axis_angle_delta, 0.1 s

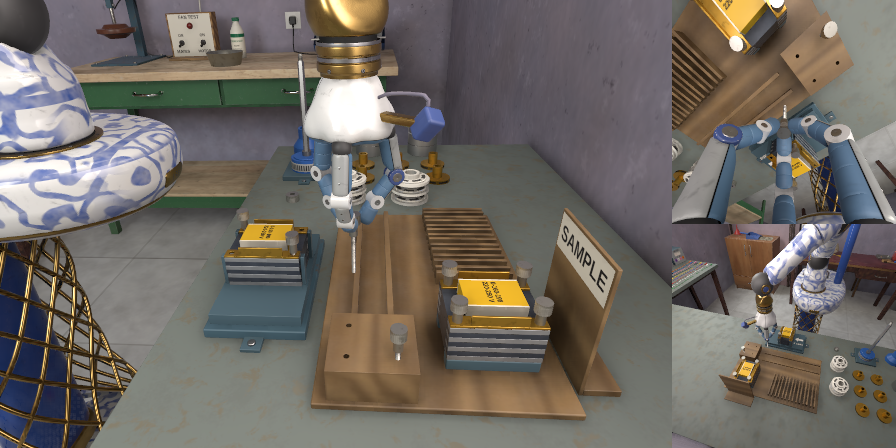R 516 -151 139, 1 1 -100, -94 -35 -1, 11, tips 0 -14 145, 12 7 145, -11 6 145. Base. Camera 541 -579 355, -9 88 -47, 100 8 -3

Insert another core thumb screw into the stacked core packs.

position: -2.9 3.8 1.1; rotation: 0.00 0.00 1.00 20.5; gripper: 0.0; thumb: 0.0 0.6 -0.3; index: -0.8 -0.4 -0.4; middle: 0.8 -0.4 -0.4
base: 0.0 0.0 0.0
